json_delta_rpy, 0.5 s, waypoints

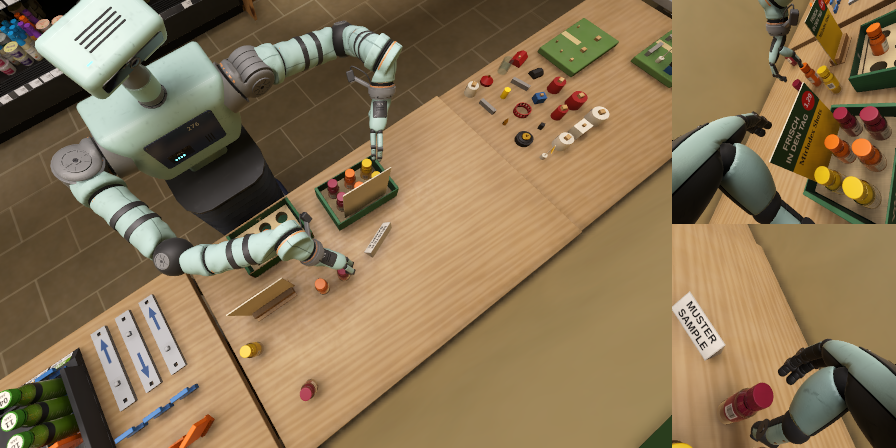R 585 140 148, -1 0 -100, 82 57 -1, 54, tips 13 6 104, 18 72 105, 3 73 105. L 379 420 243, 0 0 -100, -81 58 0, 81, tips 13 31 89, 18 -110 90, 3 -111 91. Base. Camera 743 86 956, -30 14 -95, 58 81 -6

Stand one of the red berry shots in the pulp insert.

{"right": {"position": {"x": 15.3, "y": 6.8, "z": -1.1}, "rotation": {"roll": 0.1, "pitch": -0.8, "yaw": -5.0}, "thumb": {"thumb_x": 0.0, "thumb_y": 0.1, "thumb_z": 0.0}, "index": {"index_x": 0.0, "index_y": 0.2, "index_z": 0.0}, "middle": {"middle_x": 0.1, "middle_y": -0.3, "middle_z": -0.3}}, "left": {"position": {"x": -0.2, "y": -0.9, "z": 0.4}, "thumb": {"thumb_x": 0.3, "thumb_y": -0.5, "thumb_z": 0.3}, "index": {"index_x": 0.7, "index_y": -0.2, "index_z": 0.0}, "middle": {"middle_x": -0.1, "middle_y": -0.2, "middle_z": -0.1}}, "base": {"forward": 0.0, "left": -0.2, "turn_left": 0.0}}
